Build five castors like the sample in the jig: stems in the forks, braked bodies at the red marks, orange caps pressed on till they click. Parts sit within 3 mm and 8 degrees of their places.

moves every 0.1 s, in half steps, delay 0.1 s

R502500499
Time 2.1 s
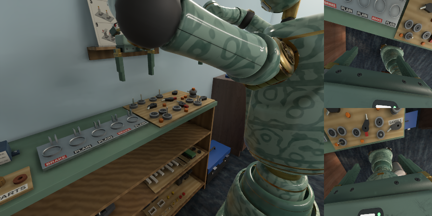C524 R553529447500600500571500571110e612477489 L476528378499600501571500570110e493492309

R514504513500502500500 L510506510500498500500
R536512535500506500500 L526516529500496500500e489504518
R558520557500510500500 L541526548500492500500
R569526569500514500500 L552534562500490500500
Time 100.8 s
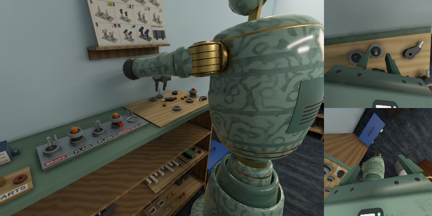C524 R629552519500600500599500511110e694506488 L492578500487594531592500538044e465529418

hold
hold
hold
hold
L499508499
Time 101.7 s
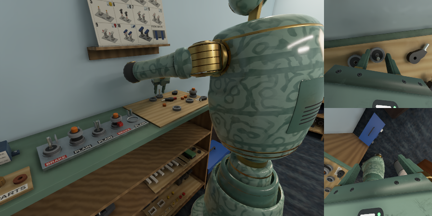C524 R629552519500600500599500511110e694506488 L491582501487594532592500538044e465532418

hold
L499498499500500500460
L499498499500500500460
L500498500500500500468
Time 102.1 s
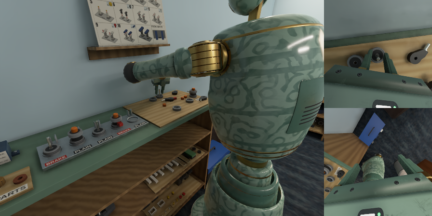C524 R629552519500600500599500511110e694506488 L491583500487594532592500538017e465532418

hold
L501496499
L500474497
L498454490
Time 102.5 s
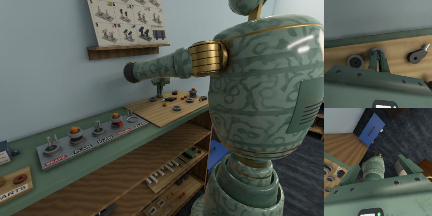C524 R629552519500600500599500511110e694506488 L491582500487594532592500538007e465532418

L492460458
L486474423503500500500
L482484406504500501500
L482490400503500503500
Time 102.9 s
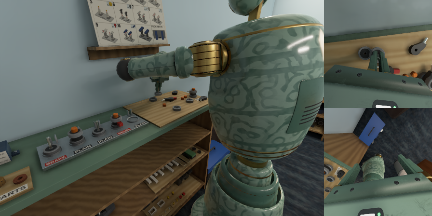C524 R629552519500600500599500511110e694506488 L488574489487593534592499538007e460528410

L480492399503500503500
L480494399
L476494401503500500500
L470494401504500501500
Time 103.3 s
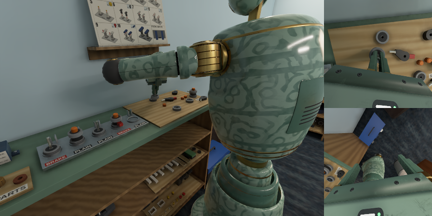C524 R629552519500600500599500511110e694506488 L484573468485592536593500538007e453526389

L466496400
L462498404501500501500
L456500408503500503500
L454500408503500503500
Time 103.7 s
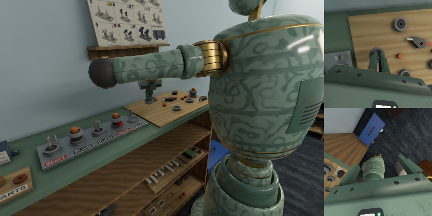C524 R629552519500600500599500511110e694506488 L476572447484591539593500538007e454522362

L451500408504500501500
L449500409
L450500412503498503500
L453504418503498503500e567466415
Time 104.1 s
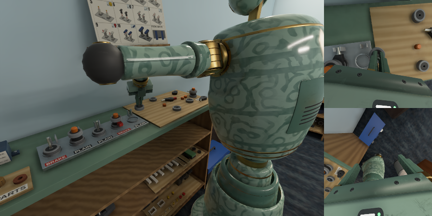C524 R629552519500600500599500511110e694506488 L465573427483589542592500538007e464512336

L468520442501500501500e544484451
L484532470e517500481
L494524489e503502497
L499508499
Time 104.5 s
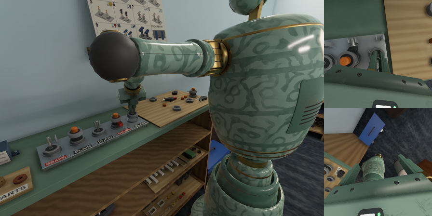C524 R629552519500600500599500511110e694506488 L459577417482588543592500538007e474508324

hold
hold
L501508499503500500500
L503516500504500501500
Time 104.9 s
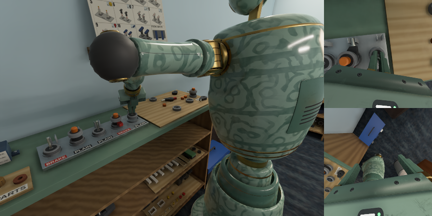C524 R629552519500600500599500511110e694506488 L459578417482588543592500538007e474508324

L504514496
L504508496499500499500
L501506499487500494500
L499508501477500490523
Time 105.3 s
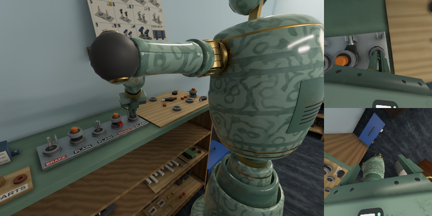C524 R629552519500600500599500511110e694506488 L459581416482589543592500538007e474508324

L499506501483500493500
L499502501493500496500
hold
hold
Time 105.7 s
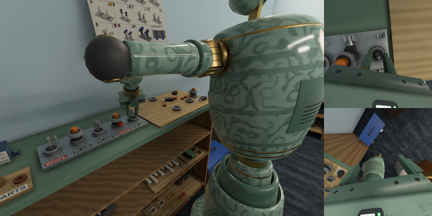C524 R629552519500600500599500511110e694506488 L459582417487594533592499538030e469509329

L500500500
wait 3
L500472500
L503444503500500500522
L512438516499502499500
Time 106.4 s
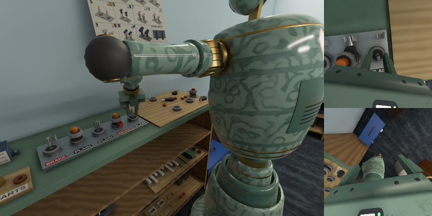C524 R629552519500600500599500511110e694506488 L459580417487593533592499538030e469509329

L526448534496504499500
L542470559494508497500
L555490576493512496500
L561498584491512498500
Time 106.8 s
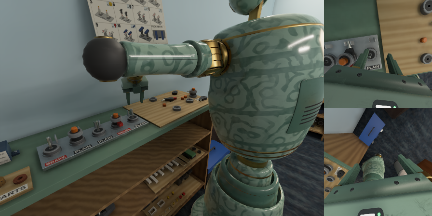C524 R629552519500600500599500511110e694506488 L464569424489594531594499535052e465510335

L561498584491512498500
L563498583491512498500e464540631
L563500583491512498500
L563500583491514498500
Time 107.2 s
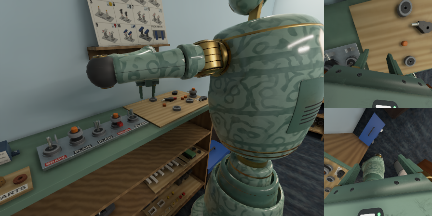C524 R629552519500600500599500511110e694506488 L478569442494597525596500526052e454521362

L563502583491514498500
L561504581491512498500
L561508581493512499500
L561514581493512499500
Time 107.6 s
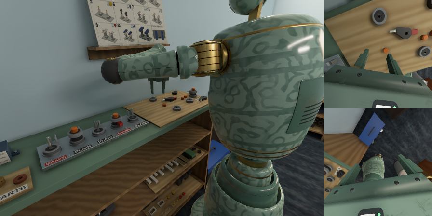C524 R629552519500600500599500511110e694506488 L492569461497598518599500517052e454525390

L561516581491512498500
L560518580491512498500
L561520579493514499500
L561520579493514499500
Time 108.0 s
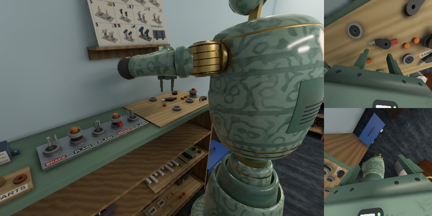C524 R629552519500600500599500511110e694506488 L505572479499599510600500508052e462527415

L558520579492512500500
L557520580492512500500
L553520582494512500500
L526516585497510500500
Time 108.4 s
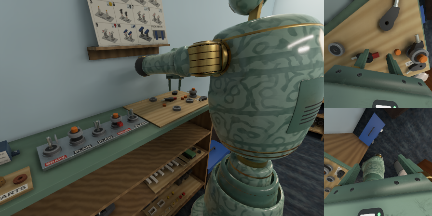C524 R629552519500600500599500511110e694506488 L518577496500600503600500498052e478528434

L496514585497508500500
L479520562
L478526534
L484518512
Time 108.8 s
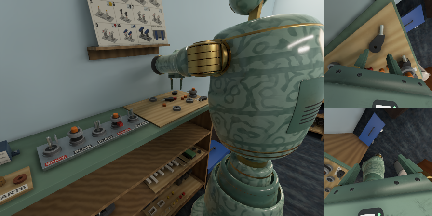C524 R629552519500600500599500511110e694506488 L521580513500600499600500492052e494529446

L492506503
hold
L499500499500500500500
hold
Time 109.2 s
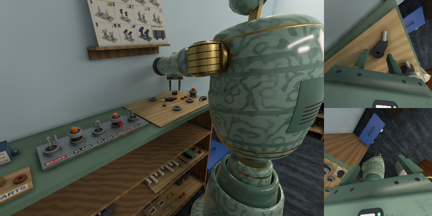C524 R629552519500600500599500511110e694506488 L519583515500600500600500492052e495530446

hold
L499514499500502500500
L499528499
L500528497500502500500
L501520499
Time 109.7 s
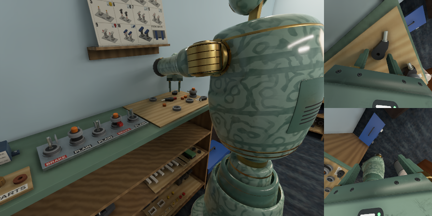C524 R629552519500600500599500511110e694506488 L518586515500600500600500491052e496532446

hold
hold
hold
L499500499500500500460
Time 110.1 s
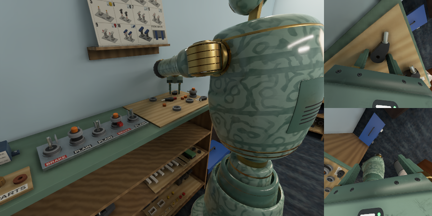C524 R629552519500600500599500511110e694506488 L519589515500600500600500491052e496534446

L499500499500500500460
L501500499500500500460
L501498499500500500490
L500484497500500500490
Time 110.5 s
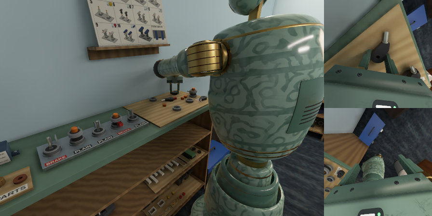C524 R629552519500600500599500511110e694506488 L519589515500600500600500491038e496534446

L498460496501500499490
L491450474501496499500
L479458433500492500500
L470472404500490500500
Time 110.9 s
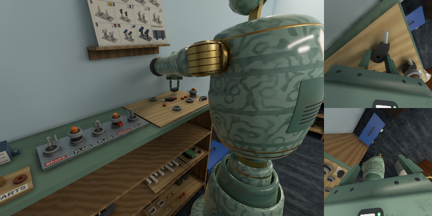C524 R629552519500600500599500511110e694506488 L517581511500600501600500493038e492531444

L467478393499488499500
L467480393496486499500e422490425
L468480394497486500500
L468480394497488500500
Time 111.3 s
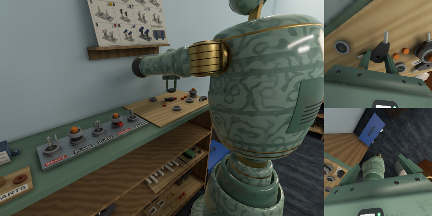C524 R629552519500600500599500511110e694506488 L510577488500600501600500502038e472529429

L467480393497488500500
L468480391497486500500
L468480391499486499500
L467480393499486499500
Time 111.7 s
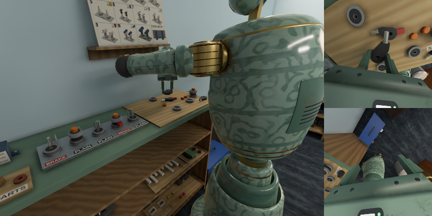C524 R629552519500600500599500511110e694506488 L503572465499600501599500512038e459524410

L464480396497488500500
L457482398497488500500
L450486399497486500500
L439490406499486499500
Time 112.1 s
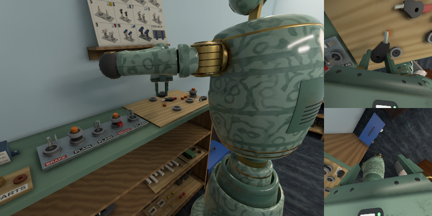C524 R629552519500600500599500511110e694506488 L494569443500600501598500521038e453520386

L430494413499486499500
L422496419497486500500
L414498426497486500500
L411500429499486501500
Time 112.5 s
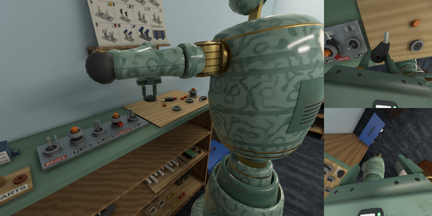C524 R629552519500600500599500511110e694506488 L478568425501600500595499531038e454517359

L410502430499488501500
L410500430499488501500
L411500431499486501500
L412500430499486501500
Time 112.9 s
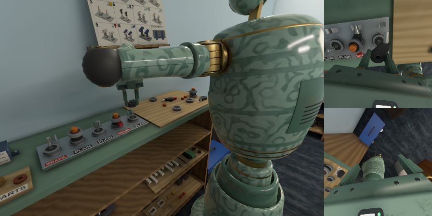C524 R629552519500600500599500511110e694506488 L458568410501600500592499540038e462514339

L412500430499488501500
L411500431499488501500e524498467
L411502431500488503500e518504476
L423506439501488501500
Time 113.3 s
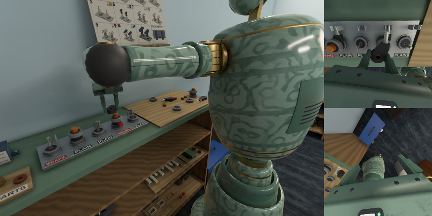C524 R629552519500600500599500511110e694506488 L439568395501600500587499549038e468512330

L442514454499492501500
L466516472499496501500
L487510491
L497502497
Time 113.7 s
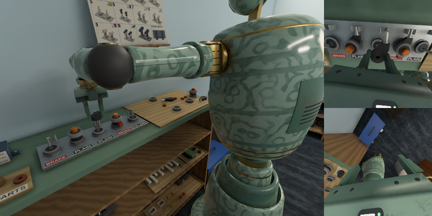C524 R629552519500600500599500511110e694506488 L428571387500600500585500553038e470512327

hold
hold
L500502503
L499508504503502500500
L500514503
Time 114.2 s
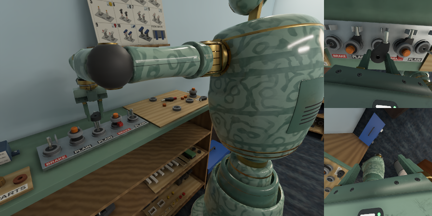C524 R629552519500600500599500511110e694506488 L428571387500600500585500553038e470512327

L500518500501502501500
L500528500
L501538499
L501538499
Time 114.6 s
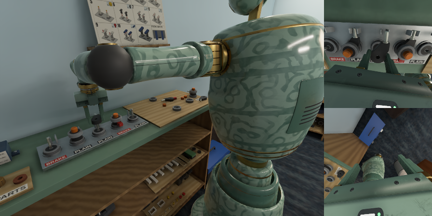C524 R629552519500600500599500511110e694506488 L428576388500600501585500552038e470513328

L501532499
L500522500
L500514500500500500514
L501506499
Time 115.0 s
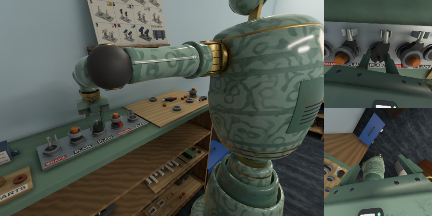C524 R629552519500600500599500511110e694506488 L428583388500600501585500552038e469513328

hold
hold
hold
hold
L500472500e503502497
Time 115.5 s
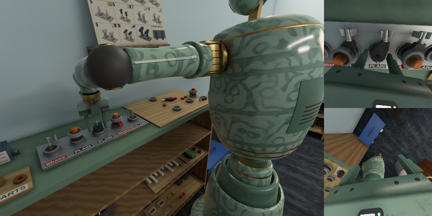C524 R629552519500600500599500511110e694506488 L428584387500600501585500552052e469513329

L501444501e505500494
L512430508500502500500e504496496
L524434518500504500500e501494499
L547460537500510500500e497498503
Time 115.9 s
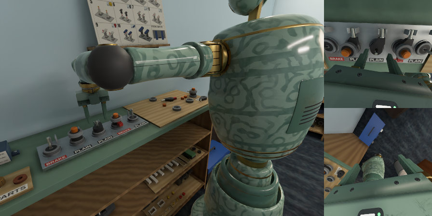C524 R629552519500600500599500511110e694506488 L430572389499600501586500551052e470513327

L572486554500516500500e492504509
L584498562499518499500
L584500562499518499500
L584500562501518499500
